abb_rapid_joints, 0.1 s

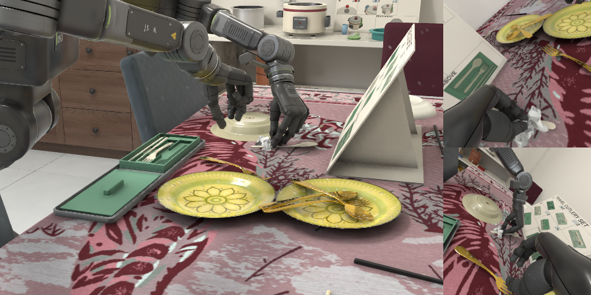R joints 113 65 -121 120 84 -24 5, 455 -169 878, 13 16 -98, 60 77 21, 24, tips 15 27 125, 24 66 126, 6 66 125, -10 41 66, -22 39 60. L joints 85 22 -97 66 106 -47 -16, 567 28 764, -23 -4 -97, -56 82 10, 0, tips 19 -40 125, 26 -51 126, 6 -43 123, -10 -43 56, -22 -42 51. Torso joints 228. Base. Camera 479 -1302 1197, -3 95 -32, 100 3 -1
T_ROB_R: MoveAbsJ [113.0,64.5,-121.5,120.3,84.3,-23.7,4.9], vmax, fine, tool0;
T_ROB_R: g_MoveTo 23.5;
T_ROB_R: Set_thumb [15.3,27.5,124.9];
T_ROB_R: Set_index [24.2,65.9,125.7];
T_ROB_R: Set_middle [6.0,66.1,125.5];
T_ROB_R: Set_ring [-9.6,40.6,66.1];
T_ROB_R: Set_little [-21.5,39.2,59.9];
T_ROB_L: MoveAbsJ [84.7,21.6,-97.5,65.9,105.7,-47.1,-15.5], vmax, fine, tool0;
T_ROB_L: g_MoveTo 0.0;
T_ROB_L: Set_thumb [18.8,-39.9,125.3];
T_ROB_L: Set_index [25.7,-50.9,125.9];
T_ROB_L: Set_middle [6.2,-43.3,123.2];
T_ROB_L: Set_ring [-9.9,-42.9,56.0];
T_ROB_L: Set_little [-22.1,-41.9,50.9];
Set_torso [228.1];
Set_base [0.0,0.0,0.0];

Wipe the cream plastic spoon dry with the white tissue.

T_ROB_R: g_MoveTo 23.4;
T_ROB_R: Set_thumb [15.4,27.5,124.9];
T_ROB_R: Set_middle [6.8,66.2,125.4];
T_ROB_R: Set_ring [-9.7,40.9,66.2];
T_ROB_R: Set_little [-21.3,39.2,60.2];
T_ROB_L: MoveAbsJ [84.1,21.1,-96.1,62.4,107.0,-48.7,-19.0], vmax, fine, tool0;
T_ROB_L: Set_thumb [17.2,-59.3,117.8];
T_ROB_L: Set_index [20.7,-39.9,121.9];
T_ROB_L: Set_middle [5.1,-38.4,120.3];
T_ROB_L: Set_ring [-10.0,-43.3,56.4];
T_ROB_L: Set_little [-21.7,-41.9,51.6];
Set_base [0.0,-0.1,0.0];
